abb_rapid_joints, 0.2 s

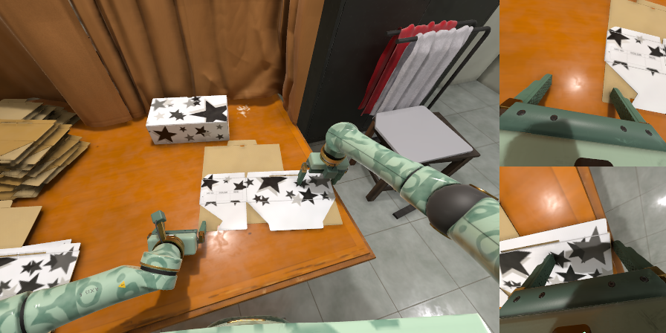R joints 52 27 -58 57 84 -88 48, 537 -252 13, 0 9 -100, 0 -100 -9, 110. L joints 21 41 -73 111 2 -80 107, 395 178 18, 72 3 -69, 1 -100 -3, 110. Torso joints 364. Base. Head -3 53. Camera 130 -4 643, 61 -3 -80, -5 -100 0
T_ROB_R: MoveAbsJ [51.8,26.9,-58.0,57.4,83.7,-88.3,48.3], vmax, fine, tool0;
T_ROB_R: g_MoveTo 110.0;
T_ROB_L: MoveAbsJ [21.4,40.6,-72.5,111.0,2.4,-79.9,106.7], vmax, fine, tool0;
T_ROB_L: g_MoveTo 109.8;
Set_torso [364.3];
Set_base [0.0,0.0,0.0];
Set_head [-2.9,52.7];

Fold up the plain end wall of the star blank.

T_ROB_R: MoveAbsJ [52.3,26.2,-58.2,57.2,83.5,-88.8,49.3], vmax, fine, tool0;
T_ROB_L: MoveAbsJ [21.5,40.2,-72.6,110.4,3.5,-81.0,105.7], vmax, fine, tool0;
T_ROB_L: g_MoveTo 110.0;
Set_base [0.1,-0.1,0.0];
